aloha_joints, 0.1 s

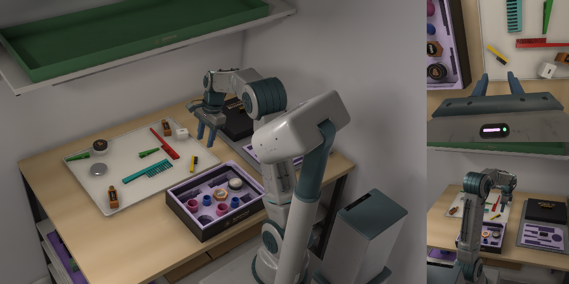R joints 7 23 -9 98 15 64 66, 542 -80 96, -1 18 -98, 100 3 -1, 43. Torso joints 355. Base. Camera -473 721 1145, 60 -49 -63, -61 -79 4
[0.114, 0.395, -0.165, 1.715, 0.259, 1.113, 1.146, 0.39, 0.355, 0.000, 0.000, 0.000]

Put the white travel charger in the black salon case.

[0.130, 0.538, -0.173, 1.498, 0.356, 1.170, 1.281, 0.39, 0.355, 0.000, 0.000, 0.000]
